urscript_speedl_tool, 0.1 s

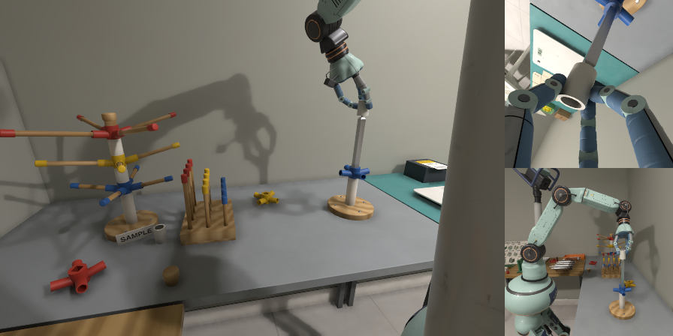R 329 42 722, 53 84 5, -16 4 99, 20, tips 0 -37 153, 8 4 147, -7 3 147. Base. Camera 401, -1 33 95, 100 2 0

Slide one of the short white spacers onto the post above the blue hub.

speedl(in_tool([0.029, 0.003, 0.046, 0.00, 0.00, 0.00]), a=5)
rq_move(247)
set_thumb([0.000, 0.000, 0.000])
set_index([0.000, 0.000, 0.000])
set_middle([0.000, 0.000, 0.000])
set_base([0.000, 0.000, 0.00])
